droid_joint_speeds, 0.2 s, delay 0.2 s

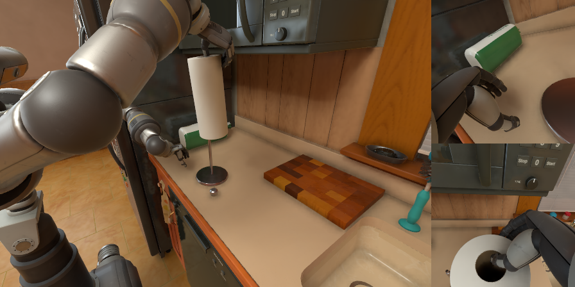R joints 127 51 -84 89 -93 77 -103, 621 -213 1404, 23 52 -82, 91 -41 0, 22, tips 12 21 104, 17 56 105, 3 55 105, -10 54 103, -24 53 91. L joints 93 17 -110 100 -141 99 -30, 593 43 978, 39 -5 -92, -56 -81 -19, 46, tips 13 -10 105, 18 -68 106, 3 -69 105, -10 -69 102, -23 -71 91. Torso joints 280. Camera 294 -716 1440, 47 77 -43, 84 -54 -6

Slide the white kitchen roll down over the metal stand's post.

[0.04, -0.37, -0.12, -0.14, -0.05, -0.06, 0.24, 0.91, 0.000, 0.000, 0.000, 0.000, 0.000, 0.000, 0.000, 0.000, 0.000, 0.000, 0.000, 0.000, 0.000, 0.000, 0.000, -0.01, 0.00, -0.01, -0.02, 0.00, -0.01, 0.00, 0.42, 0.000, 0.000, 0.000, 0.000, 0.000, 0.000, 0.000, 0.000, 0.000, 0.000, 0.000, 0.000, 0.000, 0.000, 0.000, 0.004]
